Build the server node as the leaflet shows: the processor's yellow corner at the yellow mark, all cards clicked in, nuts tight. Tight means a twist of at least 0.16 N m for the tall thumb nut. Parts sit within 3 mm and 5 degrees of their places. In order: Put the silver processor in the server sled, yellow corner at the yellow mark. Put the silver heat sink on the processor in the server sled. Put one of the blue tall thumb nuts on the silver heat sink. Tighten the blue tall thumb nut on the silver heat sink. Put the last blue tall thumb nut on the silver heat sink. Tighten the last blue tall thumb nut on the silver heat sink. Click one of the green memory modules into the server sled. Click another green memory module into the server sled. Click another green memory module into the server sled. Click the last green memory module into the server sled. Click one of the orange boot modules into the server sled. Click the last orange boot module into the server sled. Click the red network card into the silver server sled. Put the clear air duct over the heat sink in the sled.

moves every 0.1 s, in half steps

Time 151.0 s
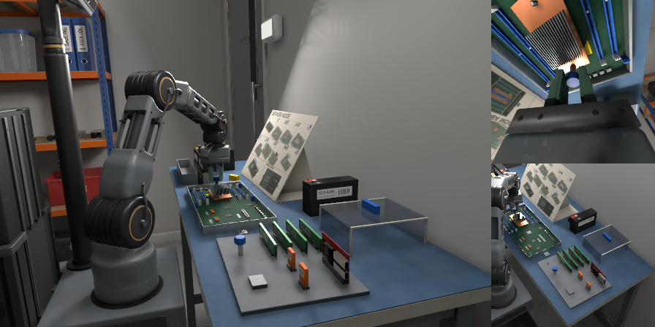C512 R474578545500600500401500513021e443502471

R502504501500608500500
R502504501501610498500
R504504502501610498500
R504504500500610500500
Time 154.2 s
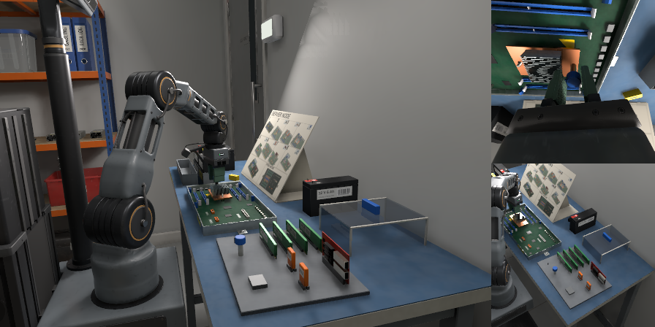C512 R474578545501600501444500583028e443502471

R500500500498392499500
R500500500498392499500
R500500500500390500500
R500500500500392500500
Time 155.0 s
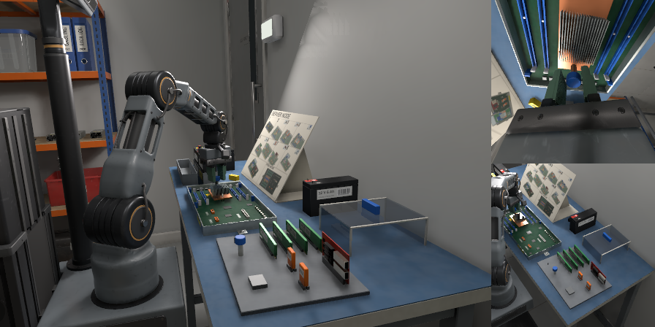C512 R474578545501600500423501436028e443502471

R500500500500392500500
R500500500500390500500
R500500500500392500500
R500500500500392500500
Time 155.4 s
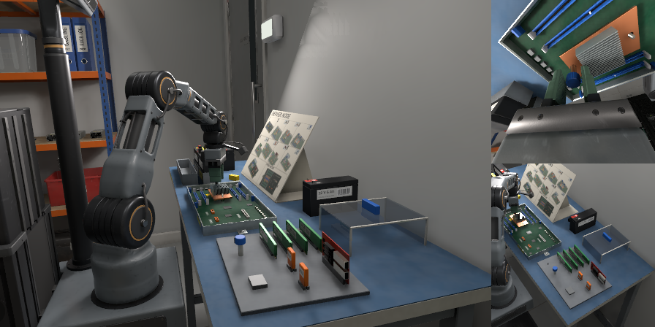C512 R474578545501600501496501400028e443502471

R500500500500392500500
R500500500500392500500
R501500498500390500500
R501500498500398500491
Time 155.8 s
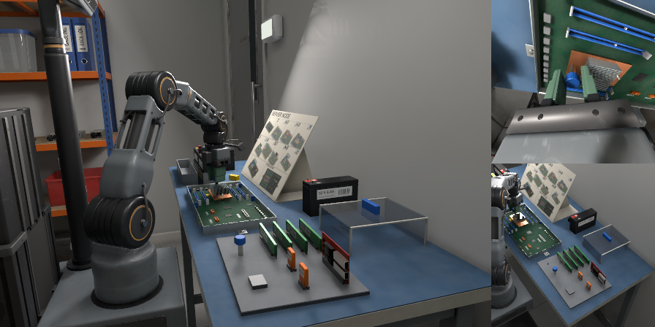C512 R474578545500600500571500430028e443502471

R500498500500438500500
R500500500500486500500
R500500500500544500500
R501500498500590500500
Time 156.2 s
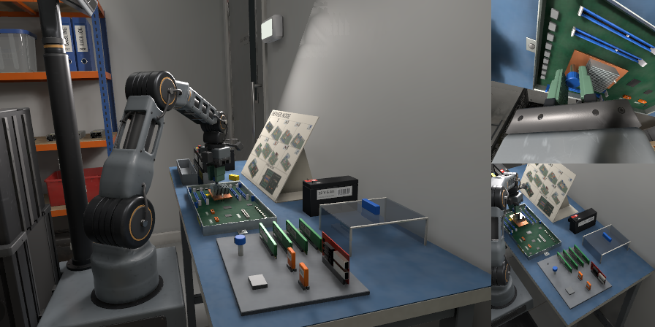C512 R474578545500600500567500425022e443502471

R501500498500606500500
R501500498500608500496
R501500498500610500500
R501500498500610500500
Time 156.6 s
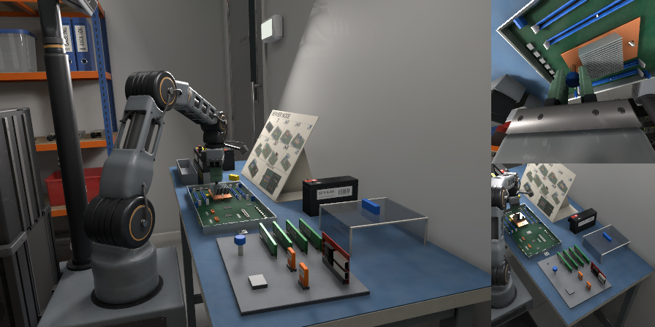C512 R474578545500600500490501401021e443502471

R500500500500608500500
R500500500500610500500
R502500501500610500500
R502500501500610500500
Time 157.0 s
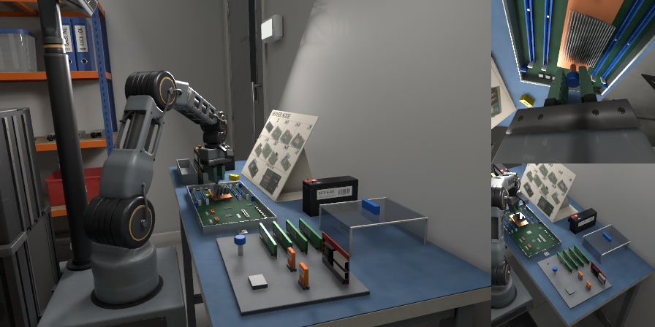C512 R474578545501600500419501442021e443502471

R502500501500608500500
R502500501500608500500
R502500501500608500500
R502500501500608500500
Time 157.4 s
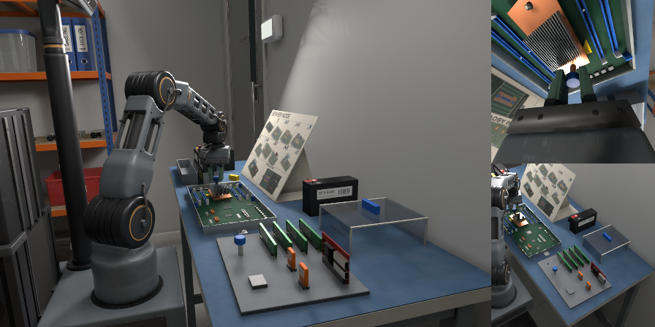C512 R474578545501600500402501520021e443502471

R502500501500608500500
R502500501500610500500
R503500499500608500500
R503500499500610500500
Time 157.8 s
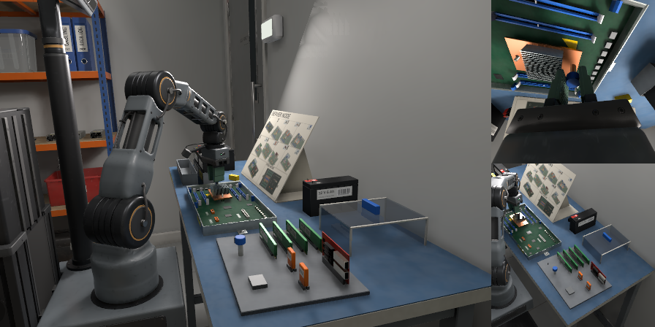C512 R474578545501600500450500587021e443502471

R503500499500608500500
R503500499500608500500
R503500499500610500500
R503500499500608500500
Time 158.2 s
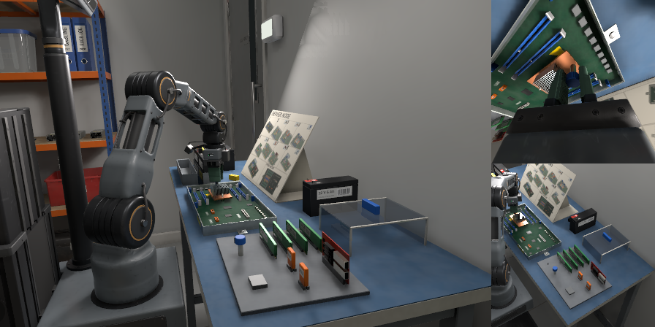C512 R474578545501600500531500595021e443502471

R503500499500610500500
R503500499500608500500
R503500499500610500500
R503500499500610500500
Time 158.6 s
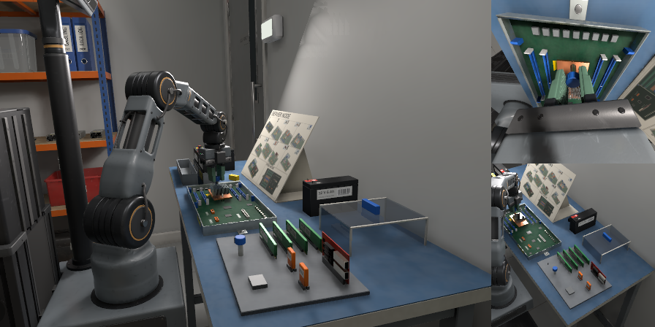C512 R474578545500600500591499541021e443502471

R503500499500608500500
R503498499500600500510
R503498499500564500507
hold
